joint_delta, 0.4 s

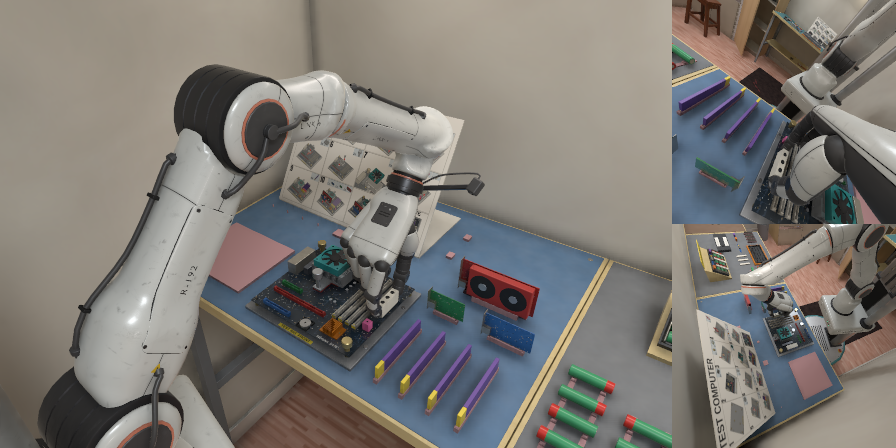R joints -11 33 85 -44 122 136, 532 66 51, 1 -1 -100, -97 -24 0, 29, tips 20 31 177, 21 100 178, 9 64 89, -15 60 79, -31 60 72. Torso joints 406. Base. Camera 65 -424 667, 49 67 -56, 79 -61 -4

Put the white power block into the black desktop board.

R500500500501499501502t500498500i500502500m500500500r500500500l501499500 B500500500
